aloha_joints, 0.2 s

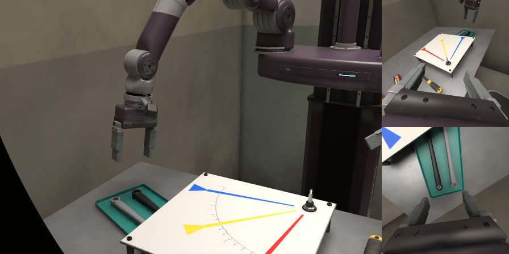R joints 12 64 -1 81 -2 26 93, 576 -306 132, 17 -5 -98, 96 -23 18, 80. L joints 48 44 28 129 -80 -66 133, 350 212 206, 67 -60 -44, -74 -56 -37, 94. Torso joints 765. Camera 1152 334 497, -74 -58 -33, -61 79 -2
[0.842, 0.765, 0.493, 2.243, -1.399, -1.146, 2.324, 1.00, 0.218, 1.119, -0.017, 1.406, -0.035, 0.454, 1.622, 0.85, 0.765]

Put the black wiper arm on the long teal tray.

done
